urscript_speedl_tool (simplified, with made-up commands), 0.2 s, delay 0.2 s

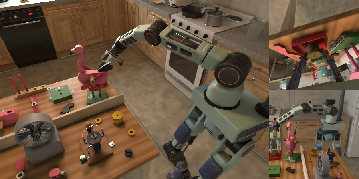R -260 706 961, -62 71 -33, 47 0 -88, 54. Base. Camera 761, -1 65 76, 100 1 0

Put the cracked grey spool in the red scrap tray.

speedl(in_tool([-0.021, 0.000, -0.054, 0.00, 0.00, 0.00]), a=5)
rq_move(120)
set_base([0.000, 0.000, 0.00])
